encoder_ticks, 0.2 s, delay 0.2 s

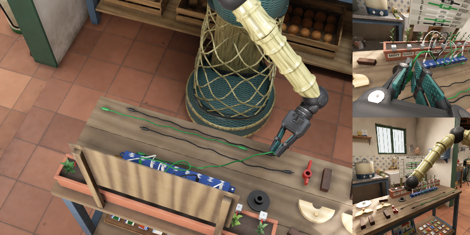R joints 118 -14 45 88 70 82 142, 829 166 982, 77 -46 -45, -56 -82 -12, 11. Torso joints 643. Base. Camera 1556 -58 2308, -51 -10 -85, -18 98 0
3386,1888,2562,3049,2844,2979,3667,11,643,0,0,2048

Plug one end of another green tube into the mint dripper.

3325,1911,2546,3018,2594,2979,3612,6,644,0,0,2048
